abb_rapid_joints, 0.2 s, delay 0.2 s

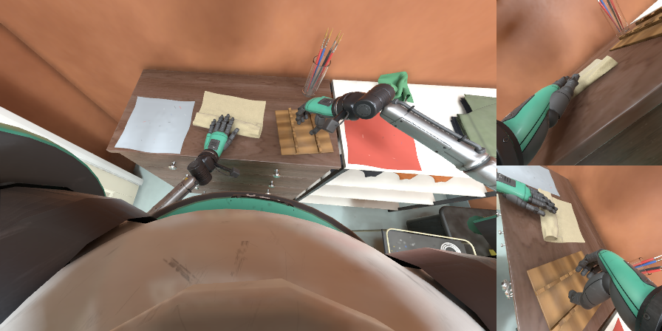R joints 38 56 -58 112 57 -49 4, 441 -136 242, 1 0 -100, 70 71 1, 40, tips 15 19 124, 21 75 125, 4 74 125, -13 75 122, -27 77 109. L joints -21 23 -23 108 -45 -25 63, 399 151 124, 46 -4 -89, -88 7 -46, 29, tips 56 -104 74, 26 -143 97, 4 -153 102, -18 -145 97, -40 -123 85. Torso joints 355. Base. Head 9 66. Camera 72 9 719, 38 6 -92, 15 -99 0
T_ROB_R: MoveAbsJ [38.3,55.8,-57.7,111.7,56.7,-49.3,4.1], vmax, fine, tool0;
T_ROB_R: g_MoveTo 40.2;
T_ROB_R: Set_thumb [15.0,19.3,124.0];
T_ROB_R: Set_index [20.9,74.6,125.0];
T_ROB_R: Set_middle [3.8,74.2,125.1];
T_ROB_R: Set_ring [-12.6,74.7,121.9];
T_ROB_R: Set_little [-27.4,76.7,109.4];
T_ROB_L: MoveAbsJ [-21.0,22.6,-22.7,107.6,-45.1,-25.4,63.4], vmax, fine, tool0;
T_ROB_L: g_MoveTo 29.4;
T_ROB_L: Set_thumb [55.7,-103.9,73.9];
T_ROB_L: Set_index [26.4,-143.3,96.8];
T_ROB_L: Set_middle [4.3,-153.3,101.9];
T_ROB_L: Set_ring [-17.6,-144.9,97.2];
T_ROB_L: Set_little [-40.3,-122.9,84.8];
Set_torso [354.7];
Set_base [0.0,0.0,0.0];
Set_head [8.6,65.8];

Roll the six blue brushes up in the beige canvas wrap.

T_ROB_R: g_MoveTo 40.3;
T_ROB_R: Set_thumb [15.1,19.1,124.0];
T_ROB_R: Set_index [20.9,74.7,124.9];
T_ROB_R: Set_middle [3.9,74.2,125.0];
T_ROB_R: Set_ring [-12.6,74.7,121.8];
T_ROB_R: Set_little [-27.4,76.9,109.4];
T_ROB_L: MoveAbsJ [-21.0,22.3,-22.5,107.1,-45.5,-25.0,63.6], vmax, fine, tool0;
T_ROB_L: g_MoveTo 29.7;
T_ROB_L: Set_thumb [55.8,-104.0,73.8];
T_ROB_L: Set_index [26.3,-142.9,96.9];
T_ROB_L: Set_middle [4.3,-153.7,101.5];
T_ROB_L: Set_ring [-17.5,-144.9,97.2];
T_ROB_L: Set_little [-40.4,-123.0,84.7];
Set_head [8.5,65.7];
